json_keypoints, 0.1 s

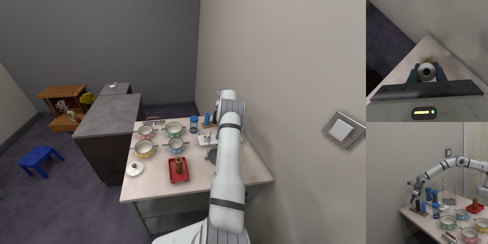R 758 -438 868, 29 -37 -88, -79 -62 0, 36. Base. Camera 6 124 1491, 74 -23 -63, -30 -95 0
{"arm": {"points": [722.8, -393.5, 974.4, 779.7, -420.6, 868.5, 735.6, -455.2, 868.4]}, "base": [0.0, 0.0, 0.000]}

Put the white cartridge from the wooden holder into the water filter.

{"arm": {"points": [724.2, -391.6, 1015.0, 778.0, -422.5, 909.1, 736.3, -452.4, 909.1]}, "base": [0.1, 0.0, 0.000]}
